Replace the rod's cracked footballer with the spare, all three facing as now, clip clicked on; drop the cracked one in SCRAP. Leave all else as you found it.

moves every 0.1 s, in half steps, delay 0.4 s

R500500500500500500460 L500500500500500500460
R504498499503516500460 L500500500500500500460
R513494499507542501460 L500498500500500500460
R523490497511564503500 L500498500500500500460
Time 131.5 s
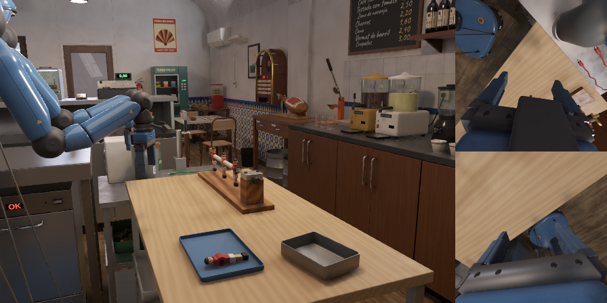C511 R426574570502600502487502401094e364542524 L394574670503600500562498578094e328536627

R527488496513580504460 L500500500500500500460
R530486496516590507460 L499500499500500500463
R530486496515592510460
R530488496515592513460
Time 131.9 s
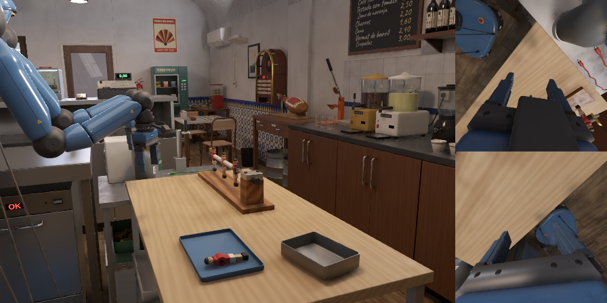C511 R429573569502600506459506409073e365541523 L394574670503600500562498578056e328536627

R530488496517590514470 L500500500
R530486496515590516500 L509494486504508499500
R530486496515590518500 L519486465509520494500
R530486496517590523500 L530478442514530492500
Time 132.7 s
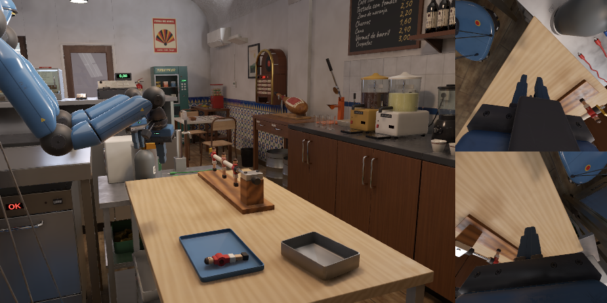C511 R442568568503596526403496526000e373539521 L398572663507600506572491569019e327537622

R530486496517586534500 L544468420524544496500
R530486496515586535500 L546468421525542497500
R528486497517584537500 L546466418528542497500
R530486496518582538500 L543466418528540500500
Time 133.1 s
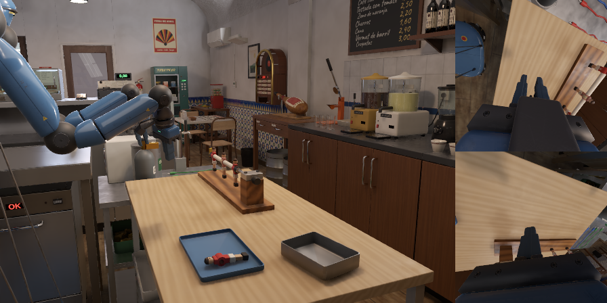C511 R449565567503593536444472578000e377537519 L408564644517596520590476538019e327539612

R530486493517582543500 L543466418528540500500
R530486496517582545500 L546468418531540503500
R530486496517580545500 L546468418532538504500
R530486496517578548500 L544466420532538504500
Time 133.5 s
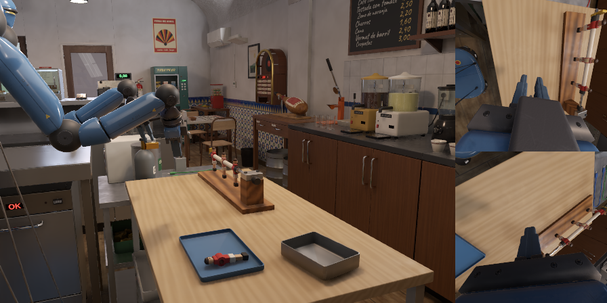C511 R456562566504589546511454588000e381536517 L418557626527591533596471501019e330538604

R530484496518578550500 L543464418534536506500
R528484497518574550500 L542466420532534507500
R528486495517570551500 L540468424531532509500
R524488496514560545500 L534472435528526509500
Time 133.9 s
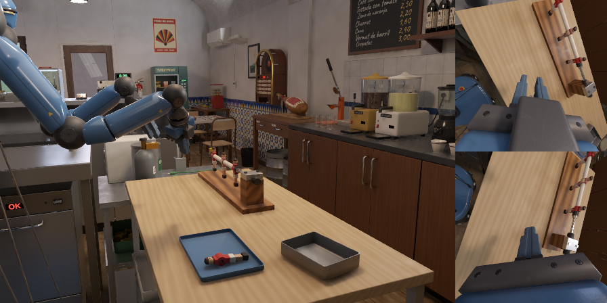C511 R463559565504584555574461555000e386533516 L428550608536582545592478466019e336535594

R517490497511544534500 L526480452523520506500
R510494499506526520500 L514488472513512501500
R503498500501510507500
L499498501500500500500
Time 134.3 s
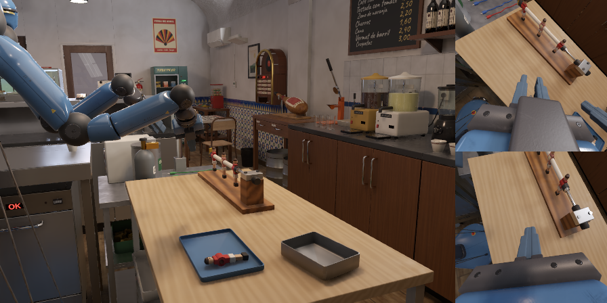C511 R469556564504578563599491505000e390530514 L437543591543572554581495442019e342530584

R499498501500500500500
hold
R500500500
hold
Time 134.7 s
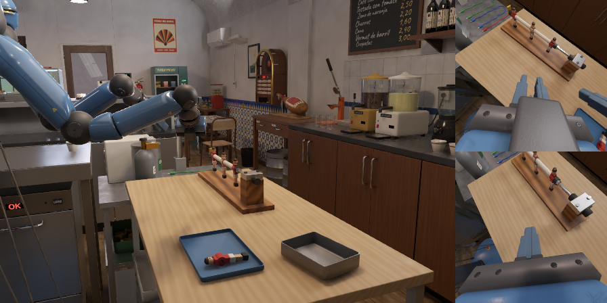C511 R470555564505577564600500493000e391530513 L439541587545569556578500438019e343528581

hold
hold
hold
hold
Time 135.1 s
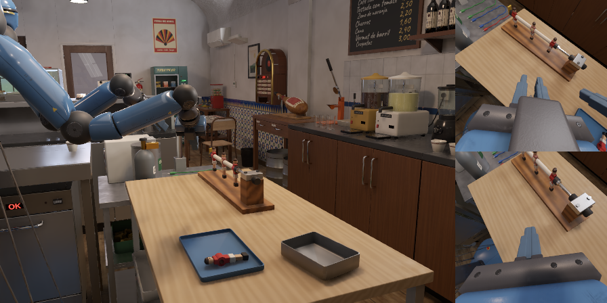C511 R470555564505577564600500493000e391530513 L439541588545569556578500438019e343528582

hold
B500498500
B499494500
B499490500
B499486500
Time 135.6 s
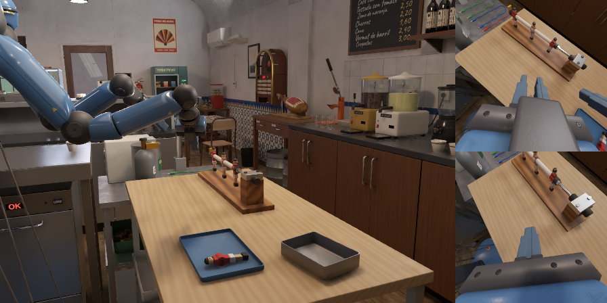C511 R470555564505577564600500493000e391530513 L439541588545569556578500438019e343528582

B498482500
B497478500
B497475500
L500498497 B497472500
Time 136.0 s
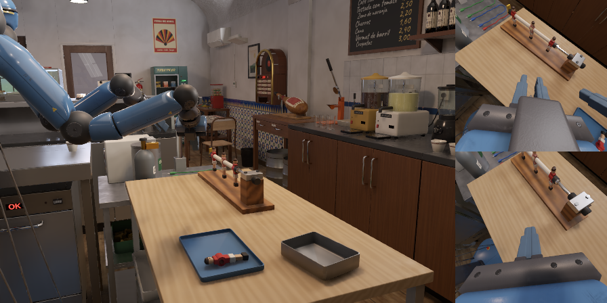C511 R471555561505577564600500493000e392530510 L440541584545570556578500438019e344528578

B497468500
B497465500
B496462500
B496460500
